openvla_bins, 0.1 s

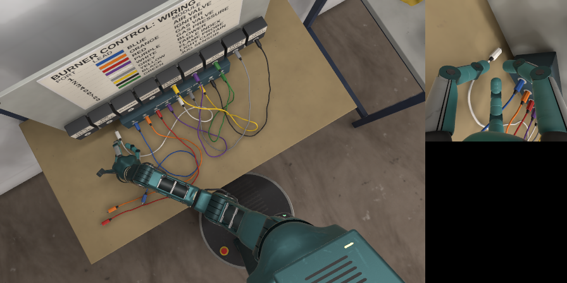R -341 22 1233, -37 -61 70, 59 -74 -34, 25, tips 0 -20 153, 18 10 152, -18 10 153. Base. Camera 1281, 0 -13 -99

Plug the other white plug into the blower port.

128 128 129 127 127 129 42 128 128 128 128 128 128 128 128 128 128 128 128
